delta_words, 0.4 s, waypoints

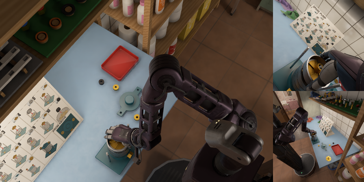R -60 1159 303, -8 100 3, -91 -9 40, 81, tips 13 -5 105, 19 95 102, 3 92 105, -12 88 102, -23 83 89. Base. Camera 1305, 1 91 41, 100 -1 0

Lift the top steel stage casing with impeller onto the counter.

R up 44 away 1 tipaway 0 close 10t499538500i498475506m501483501r502493502l499501499 B500500500
